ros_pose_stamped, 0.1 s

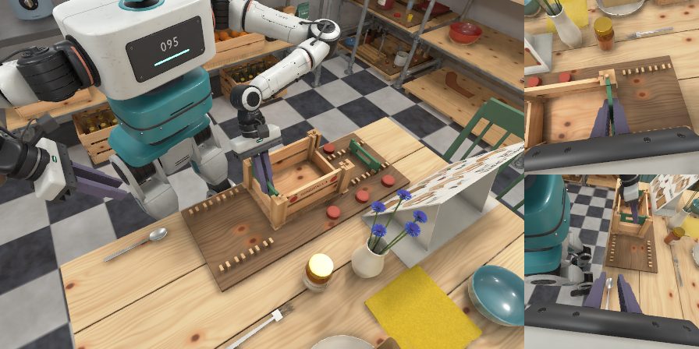R 249 -272 241, 15 55 -82, 96 -27 0, 27. L 433 40 119, 41 -11 -91, -27 -96 0, 8. Base. Camera 774 -357 801, -43 47 -77, 73 68 1
right_pose: {position: {x: 0.2486, y: -0.2718, z: 0.2408}, orientation: {x: -0.760, y: -0.575, z: -0.240, w: 0.183}}
right_gripper: {position: 0.0272}
left_pose: {position: {x: 0.4330, y: 0.0398, z: 0.1190}, orientation: {x: 0.968, y: -0.131, z: 0.213, w: 0.027}}
left_gripper: {position: 0.0084}
base: {forward: 0.0000, left: 0.0000, turn_left: 0.000}

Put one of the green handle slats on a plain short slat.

left_pose: {position: {x: 0.4329, y: 0.0399, z: 0.1080}, orientation: {x: 0.968, y: -0.131, z: 0.214, w: 0.027}}
left_gripper: {position: 0.0274}
base: {forward: 0.0000, left: 0.0001, turn_left: 0.000}
